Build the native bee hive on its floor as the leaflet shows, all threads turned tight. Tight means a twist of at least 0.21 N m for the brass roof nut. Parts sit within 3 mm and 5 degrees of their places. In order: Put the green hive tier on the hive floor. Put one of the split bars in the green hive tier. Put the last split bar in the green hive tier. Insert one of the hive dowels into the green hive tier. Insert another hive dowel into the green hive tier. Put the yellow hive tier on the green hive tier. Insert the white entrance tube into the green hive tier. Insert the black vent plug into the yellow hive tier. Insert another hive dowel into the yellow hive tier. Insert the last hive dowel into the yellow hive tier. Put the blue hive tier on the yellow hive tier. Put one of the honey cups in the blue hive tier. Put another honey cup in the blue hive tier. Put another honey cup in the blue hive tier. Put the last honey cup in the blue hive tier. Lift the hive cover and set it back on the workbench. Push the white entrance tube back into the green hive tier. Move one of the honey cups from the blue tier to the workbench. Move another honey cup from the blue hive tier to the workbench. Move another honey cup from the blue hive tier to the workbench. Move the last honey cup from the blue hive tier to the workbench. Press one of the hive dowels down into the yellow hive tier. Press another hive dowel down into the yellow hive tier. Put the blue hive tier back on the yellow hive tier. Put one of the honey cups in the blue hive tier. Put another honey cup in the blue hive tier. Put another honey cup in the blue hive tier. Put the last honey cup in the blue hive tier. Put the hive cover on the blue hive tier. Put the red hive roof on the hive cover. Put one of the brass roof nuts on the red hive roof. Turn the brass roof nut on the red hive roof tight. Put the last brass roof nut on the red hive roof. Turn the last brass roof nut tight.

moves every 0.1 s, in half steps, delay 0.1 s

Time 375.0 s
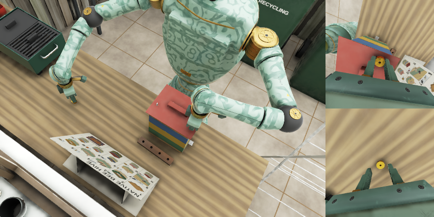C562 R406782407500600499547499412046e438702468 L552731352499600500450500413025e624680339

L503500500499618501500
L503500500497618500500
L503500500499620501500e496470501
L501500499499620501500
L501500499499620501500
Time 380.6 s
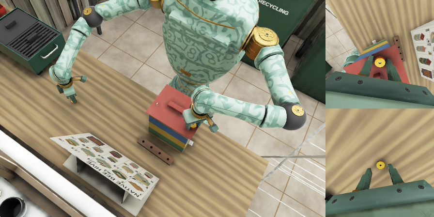C562 R406782407500600499547499412046e438702468 L552731352499600500410499457037e624675338

L500500500501382501500
L501500501500408500500
L500498503500454500500
hold
hold
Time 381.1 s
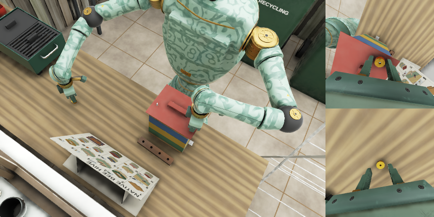C562 R406782408500600499547499412046e438702468 L552731352499600499472499404037e624680339

hold
L500500500500500500482
hold
hold
hold
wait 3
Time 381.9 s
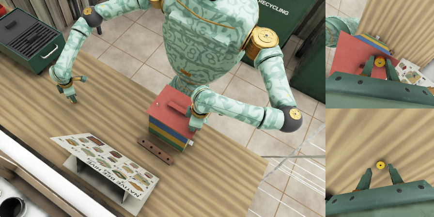C562 R406782408500600499547499412046e438702468 L552731352499600500472499404025e624680339

hold
L501500501500526500500
L501500501500570500492
L501500501500604500500
L503500500499616499500
